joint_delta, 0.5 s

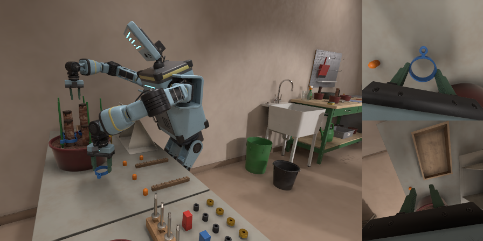R joints 138 50 -113 82 -73 90 -61, 552 -364 1071, 0 0 -100, -100 1 0, 34. L joints 112 45 -117 99 -94 63 -71, 490 259 822, 0 -1 -100, 81 -59 1, 63. Torso joints 444. Base. Camera 607 1177 1301, -49 -83 -25, -87 50 4

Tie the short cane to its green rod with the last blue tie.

R501500500502499500501500 L480518488546455485597491 B500500500
